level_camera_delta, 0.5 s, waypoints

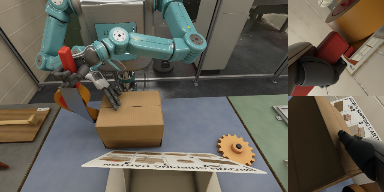R -179 464 426, 3 96 -28, 66 -23 -71, 29, tips 55 104 74, 27 144 97, 4 153 102. L -233 249 296, -23 5 -97, 96 -14 -23, 0, tips 41 -73 96, 19 -31 76, 5 -41 83. Base. Camera 616, -2 71 70, 100 2 0

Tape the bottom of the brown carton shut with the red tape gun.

R498507501503501503485t500500499i501495506m501496504 L511499501500500502500t495485485i499503491m500501500 B500500500
